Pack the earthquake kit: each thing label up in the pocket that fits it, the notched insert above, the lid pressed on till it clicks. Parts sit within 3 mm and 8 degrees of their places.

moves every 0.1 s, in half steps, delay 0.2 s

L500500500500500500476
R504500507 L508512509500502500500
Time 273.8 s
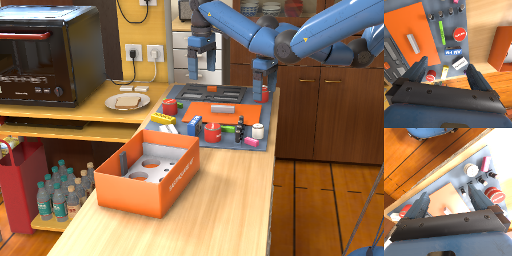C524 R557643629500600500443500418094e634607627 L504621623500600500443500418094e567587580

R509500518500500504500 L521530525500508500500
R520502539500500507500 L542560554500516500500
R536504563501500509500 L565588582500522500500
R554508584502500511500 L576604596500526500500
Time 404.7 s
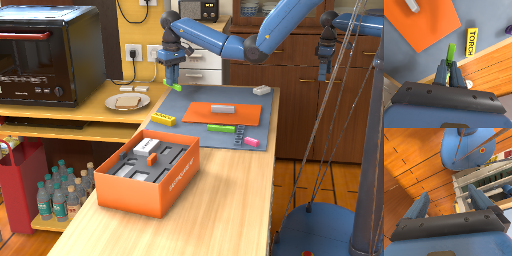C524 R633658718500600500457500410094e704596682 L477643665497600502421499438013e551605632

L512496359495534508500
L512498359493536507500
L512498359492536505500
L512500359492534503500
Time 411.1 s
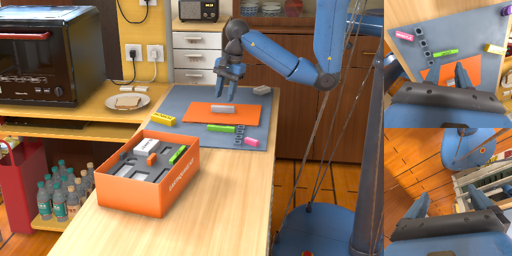C524 R633658718500600500457501410094e704596682 L524643625482598502419484557036e604622613

L558526624504510488500
L558530624502512489500
L558534624500512488500
L558536624498510489500
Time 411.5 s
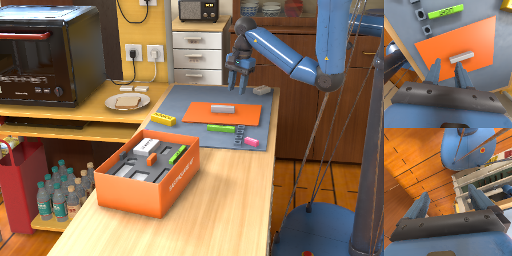C524 R633658718500600501457501410094e704596682 L536647652489599506423488563036e605622611

L558536624497510492500
L560536626497510492500
L560532626496510493500
L557526622497510495500
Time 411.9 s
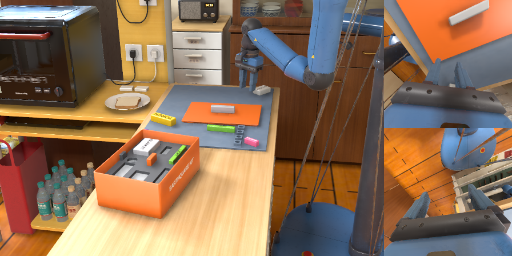C524 R633658718500600501457501410094e704596682 L549655679496600504428495569036e598622617

L555520615501510497500
L549516602501510497500
L536510574499506498500
L522506545500504500500
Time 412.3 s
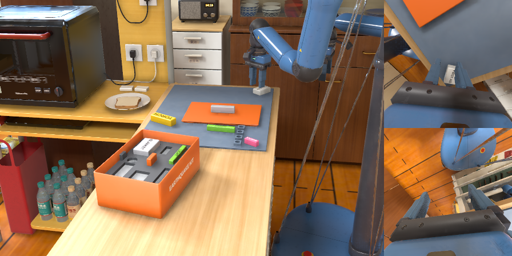C524 R633658718500600500457501410094e704596682 L562661705499600501433499575036e593619632

L510504522
hold
hold
L500500500
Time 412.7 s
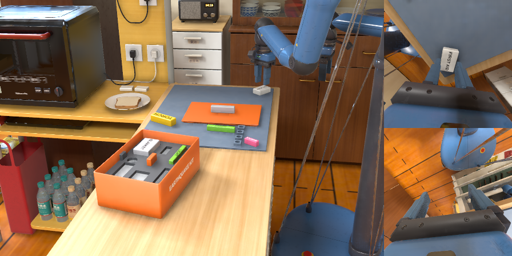C524 R633658718500600500457500410094e704596682 L568662716500600500436500577036e592617641

hold
hold
L500500500500500500520
hold
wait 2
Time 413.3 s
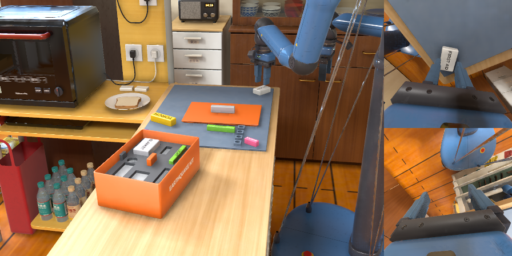C524 R633658718500600500457500410094e704596682 L568662716500600500436500577036e592617641

hold
hold
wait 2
L501508502
L501518502499502498500
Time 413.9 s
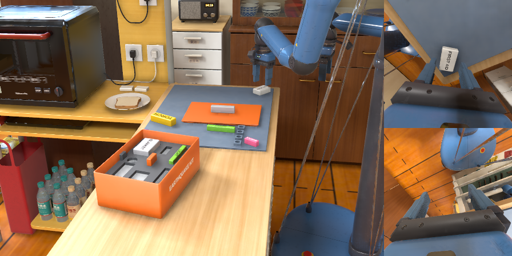C524 R633658718500600500457500410094e704596682 L568662716500600500436500577056e592617641

L500528500
L500532500
L500526500
L500516500
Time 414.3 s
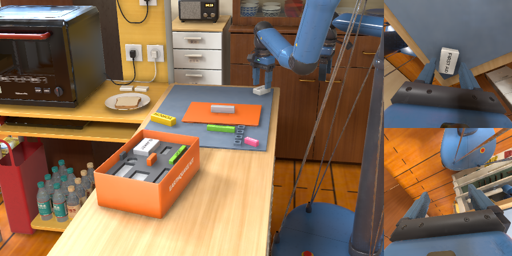C524 R633658718500600500457500410094e704596682 L568667716501600500437501578056e592617641

L500508500
hold
hold
L500500500502500499475
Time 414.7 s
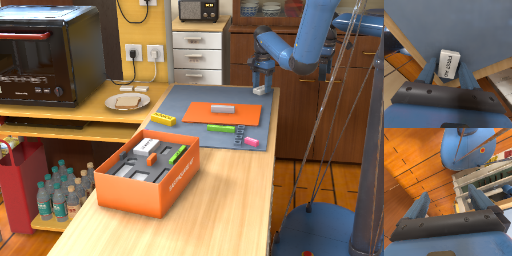C524 R633658718500600500457500410094e704596682 L568670716501600500437501578056e592617641

hold
hold
L500498500
hold
hold
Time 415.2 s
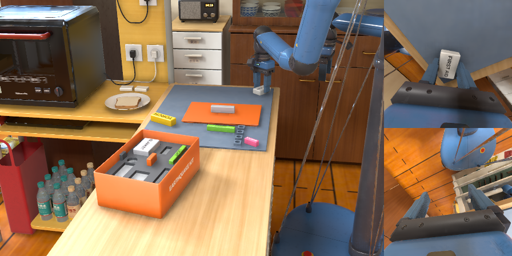C524 R633658718500600500457500410094e704596682 L568670716501600500437500578042e592617640

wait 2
L499480498504500502500
L497456495509500503500
L489426479512498504500
L475404457513496506500
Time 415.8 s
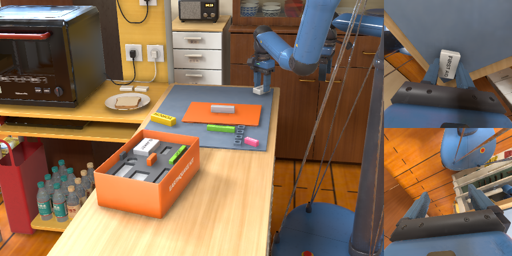C524 R633658718500600500457500410094e704596682 L567669716500600502437499578041e592617640

L456396428515492509500
L441402405515490509500
L431430392511490510500
L427460387508490512500
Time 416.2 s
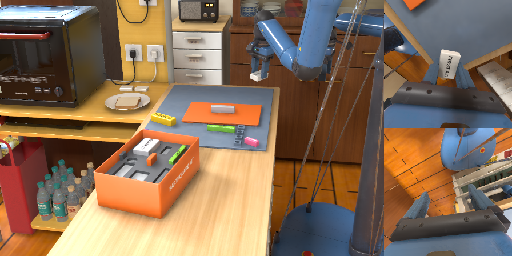C524 R633658718500600500457500410094e704596682 L562649707495599513435487575041e593620631

L427484387502488511500
L427496387495488508500
L426502388493488507500
L425502387492488505500
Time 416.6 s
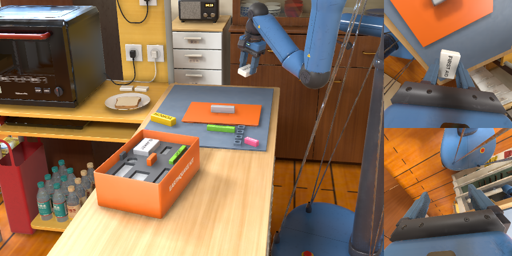C524 R633658718500600500457500410094e704596682 L549639686488597520431478569041e597622618

L425502387492488505500
L425502387492488505500
L426502386492488505500
L426500386491488504500
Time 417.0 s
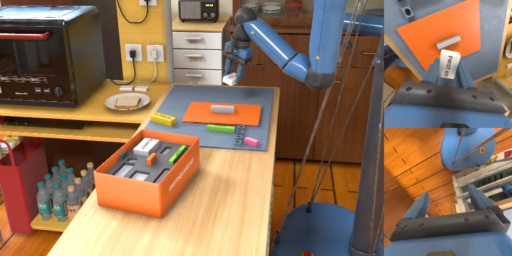C524 R633658718500600500457500410094e704596682 L532639662483597514426477564041e599622614

L425500387489488502500
L425502387490488499500
L425502387492488498500
L424502385492488498500
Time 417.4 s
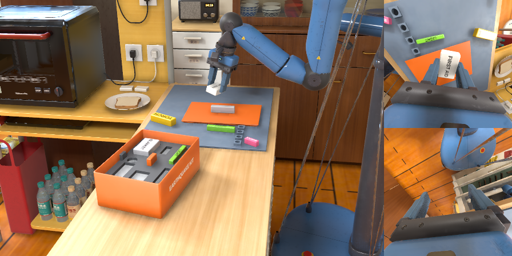C524 R633658718500600500457500410094e704596682 L516639638479597508421479558041e594621615

L424502385492488495500
L425504387495488492500
L424504385497488488500
L424506385499488487500
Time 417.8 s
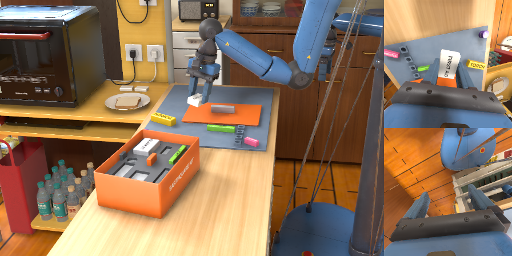C524 R633658718500600500457500410094e704596682 L498639610481598500416484551041e579619613

L424506385501490487500
L425504387501490487500
L431502392501490490500
L438502404500490493500
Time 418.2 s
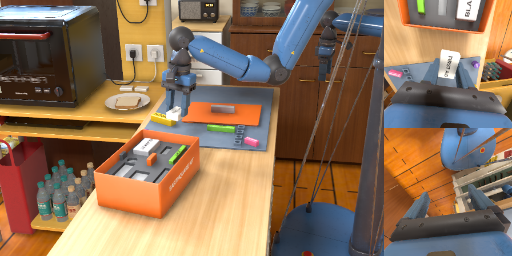C524 R633658718500600500457500410094e704596682 L481641586491600499410493544041e559611603

L456502431500494493500
L473500458501496494500
L488498481
L497498495
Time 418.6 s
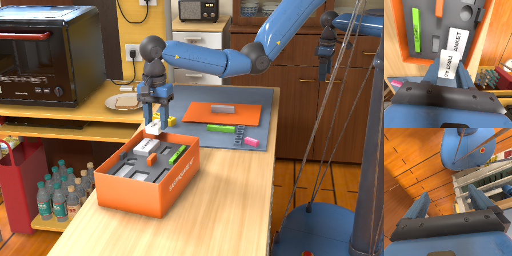C524 R633658718500600500457500410094e704596682 L468642566499600500408499538041e543598593

hold
hold
hold
B499504500
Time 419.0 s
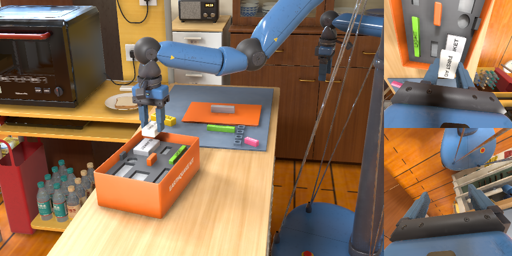C524 R633658718500600500457500410094e704596682 L467642564500600500407500537041e541596591

B497512500
L501500497 B494521501
B492528501
B491533502
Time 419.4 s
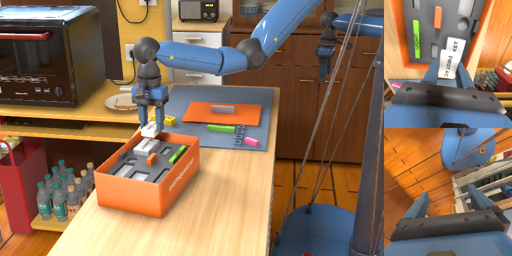C524 R632658717500600500457500410094e704596680 L466641562500600500407500537041e540596589

B490537502
B489540502
B489541501
B490539501
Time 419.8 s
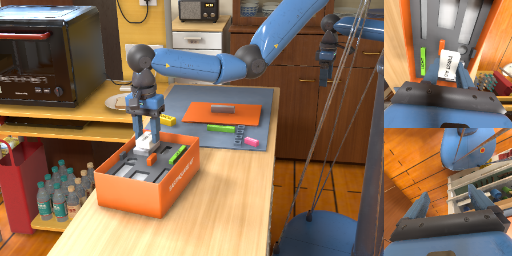C524 R629658699500600501457501410094e701596666 L464642543500600500407500537041e538596574

B491536502
B491532502
B493526501
B495518500
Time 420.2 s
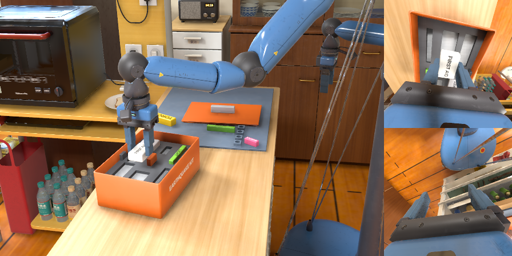C524 R625658682500600501458501409094e698596649 L461642525500600500407500536041e535596556

B497510500
hold
hold
hold
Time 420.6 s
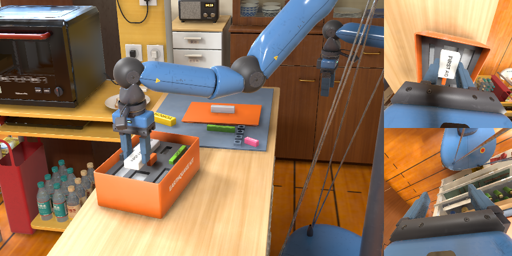C524 R624658674500600501458501409094e696596640 L460642518500600501407500536041e534596547

hold
hold
hold
hold
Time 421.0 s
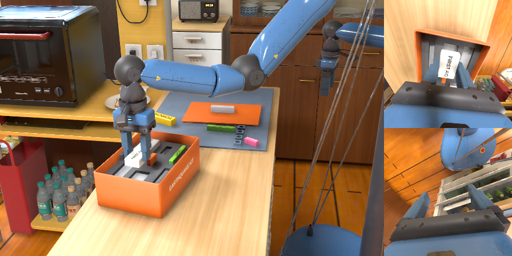C524 R624658675500600500458500409094e696596640 L460642519500600500407500536041e534596547

hold
hold
L497518502
L494540502
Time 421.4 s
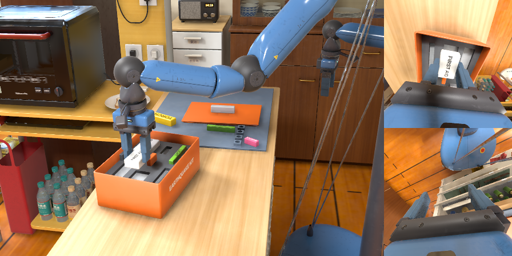C524 R624658675500600500458500409094e696596640 L460642518500600500407500536041e534596547

L496548500
L498542501
L501524502
L501508502
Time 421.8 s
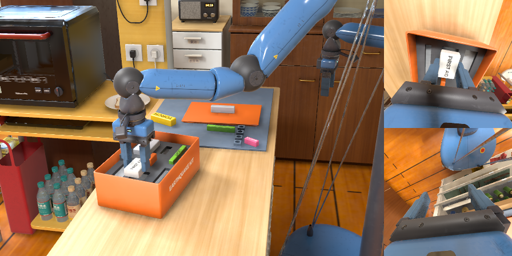C524 R624658675500600500458500409094e696596640 L459650519500600500407500536041e533596547

hold
hold
hold
hold
